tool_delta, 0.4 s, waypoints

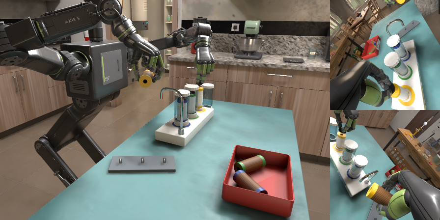R -55 179 775, -1 100 0, 100 1 -1, 31, tips 15 22 124, 23 68 125, 6 68 125, -10 43 56, -22 41 51. L 152 251 1051, -1 100 0, -3 0 100, 6, tips 15 -33 124, 23 -54 126, 6 -54 125, -10 -43 56, -22 -42 51. Base. Camera 432, 0 35 94, 100 -1 0

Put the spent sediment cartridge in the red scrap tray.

R500500500500500500485t501516497i499492498m500493498r500500500l500500500 L499501506500500500494t501485495i498510496m500505497r500501500l500500500 B500500500
